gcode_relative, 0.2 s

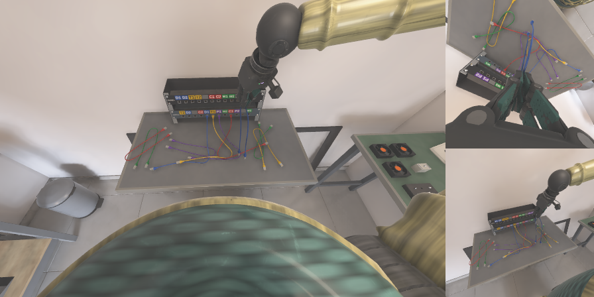R 563 -95 345, 36 15 -92, -37 93 0, 3. Base. Head -3 54. Camera 123 -4 672, 59 -3 -81, -5 -100 0

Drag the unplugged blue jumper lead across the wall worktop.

G91 G1 X-4.0 Y7.1 Z-15.7 A0.0 B0.0 C2.0 S0.0
